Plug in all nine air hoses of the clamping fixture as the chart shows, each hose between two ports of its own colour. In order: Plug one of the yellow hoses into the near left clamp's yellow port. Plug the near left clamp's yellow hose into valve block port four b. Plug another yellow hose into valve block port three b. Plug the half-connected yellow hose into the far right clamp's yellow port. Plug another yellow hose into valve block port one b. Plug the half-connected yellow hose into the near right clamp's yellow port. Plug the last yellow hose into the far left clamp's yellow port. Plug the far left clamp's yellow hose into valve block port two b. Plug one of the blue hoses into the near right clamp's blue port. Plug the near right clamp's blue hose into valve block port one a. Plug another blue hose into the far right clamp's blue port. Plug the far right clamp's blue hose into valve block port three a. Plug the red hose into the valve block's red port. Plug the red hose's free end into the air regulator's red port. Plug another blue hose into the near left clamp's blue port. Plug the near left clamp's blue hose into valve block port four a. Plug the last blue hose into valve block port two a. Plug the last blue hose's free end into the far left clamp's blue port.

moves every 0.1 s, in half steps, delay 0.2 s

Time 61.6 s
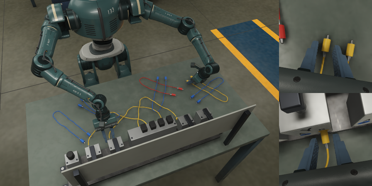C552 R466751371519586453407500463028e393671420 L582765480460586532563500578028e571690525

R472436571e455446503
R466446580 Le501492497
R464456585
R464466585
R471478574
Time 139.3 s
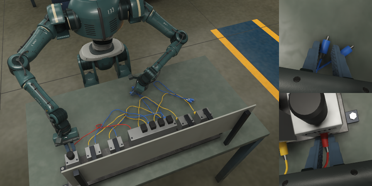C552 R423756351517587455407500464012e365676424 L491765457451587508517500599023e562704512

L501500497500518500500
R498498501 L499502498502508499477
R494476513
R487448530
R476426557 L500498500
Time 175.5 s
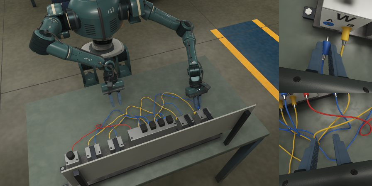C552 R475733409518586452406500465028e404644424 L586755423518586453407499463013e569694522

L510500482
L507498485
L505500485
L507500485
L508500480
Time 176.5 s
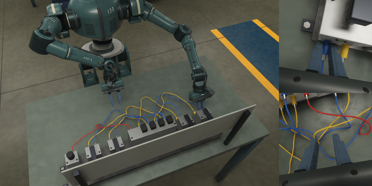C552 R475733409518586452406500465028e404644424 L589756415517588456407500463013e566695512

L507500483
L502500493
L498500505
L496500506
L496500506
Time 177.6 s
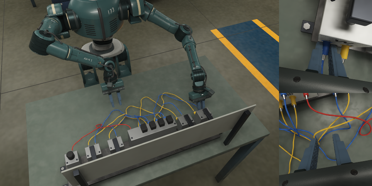C552 R473732410518586452406500465034e401642425 L589756416518587453407500464017e567695515

R454454539e458458515 L498478511
R464464532 L492452526501500502540
R479482518 L484428546500500500540
R492494507 L481416566500500500534e530452572
L480418581
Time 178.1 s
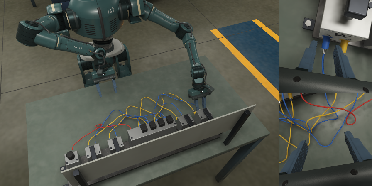C552 R463721420518586452406500465070e392633427 L588749420517587454407499464041e570692522

L479424590
L475434598
L475440604
L476450608
L477458605
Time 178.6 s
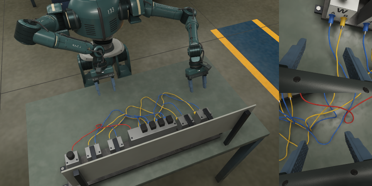C552 R462720420518586452406500465070e392633428 L582730443518587453407500464070e575678546

L481468591
L485480571
L492492539
L496498514
L501500502
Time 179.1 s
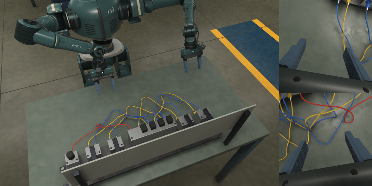C552 R462720420518586452406500465070e392633428 L577721465518587454407500464070e570664566

hold
hold
hold
hold
hold
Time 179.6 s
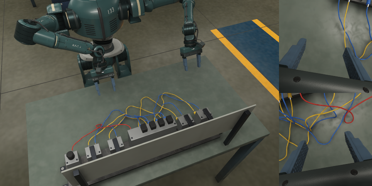C552 R462720420518586452406500465070e392633428 L577721466518587454407500464070e570664566

hold
hold
hold
hold
hold
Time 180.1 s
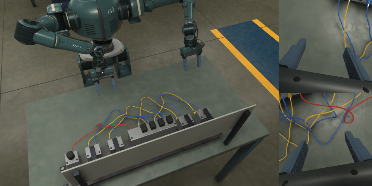C552 R462720420518586452406500465070e392633428 L577721466517587454407500464070e570664566

done
